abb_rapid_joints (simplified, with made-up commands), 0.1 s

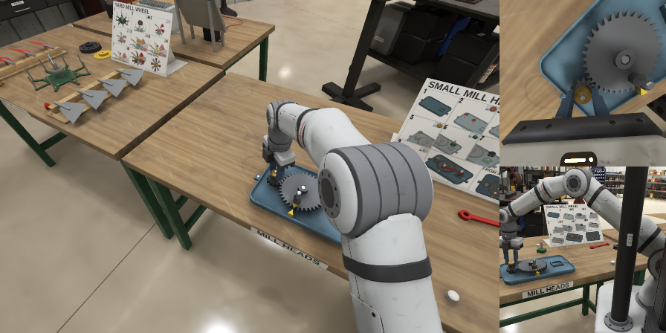R joints -74 49 70 0 60 -106, 243 643 68, 0 0 -100, 1 -100 0, 32. Torso joints 500. Base. Head 65 49. Camera -44 221 669, 28 60 -75, 91 -42 0
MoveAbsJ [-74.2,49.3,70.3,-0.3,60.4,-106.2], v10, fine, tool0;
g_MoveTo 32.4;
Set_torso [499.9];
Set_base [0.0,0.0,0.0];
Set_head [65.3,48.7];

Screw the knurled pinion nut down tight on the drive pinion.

MoveAbsJ [-74.2,49.4,70.0,-0.3,60.4,-78.7], v20, fine, tool0;
g_MoveTo 23.5;
Set_base [0.2,0.1,0.0];
